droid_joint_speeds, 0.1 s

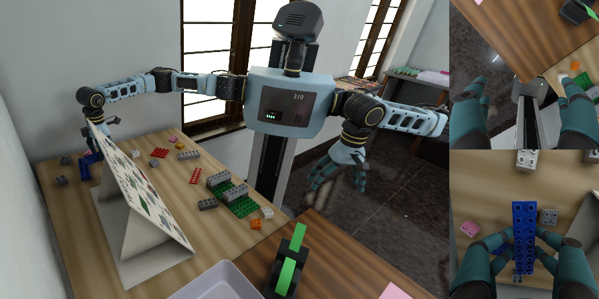R joints 106 99 -106 77 -93 90 96, 332 -653 67, 0 0 -100, 47 88 0, 25, tips 19 -20 130, 19 21 131, -19 21 131, -19 -20 131. L joints 101 45 -83 108 -78 101 -14, 430 147 191, 0 0 -100, 19 -98 0, 112, tips 19 66 131, 19 -66 131, -19 -66 131, -19 66 131. Torso joints 555. Base. Camera 1041 -85 624, -84 -12 -53, -19 98 8

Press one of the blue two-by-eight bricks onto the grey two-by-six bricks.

[0.00, 0.01, 0.00, 0.01, 0.00, 0.00, 0.00, 0.91, 0.000, 0.000, 0.000, 0.000, 0.000, 0.000, 0.000, 0.000, 0.000, 0.000, 0.000, 0.000, 0.00, 0.01, 0.00, 0.01, 0.00, 0.00, 0.00, 0.00, 0.000, 0.000, 0.000, 0.000, 0.000, 0.000, 0.000, 0.000, 0.000, 0.000, 0.000, 0.000, 0.000, 0.003, 0.006, -0.02]
